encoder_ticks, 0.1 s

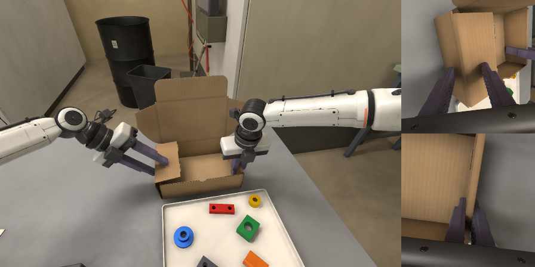R joints 94 37 -113 90 86 -64 56, 534 -203 25, 15 0 -99, -1 -100 0, 9. L joints 78 33 -91 71 122 -57 23, 557 47 80, 0 -68 -73, -1 -73 68, 48. Torso joints 355. Base. Head -10 40. Camera 153 -15 534, 76 -13 -64, -17 -98 0
3112,2464,758,3072,3022,1319,2680,9,2937,2422,1015,2855,3441,1402,2309,48,355,0,0,2048,1934,2502

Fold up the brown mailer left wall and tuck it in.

3104,2463,757,3066,3025,1327,2674,4,3023,2386,919,2894,3370,1416,2431,36,353,0,0,2048,1935,2501
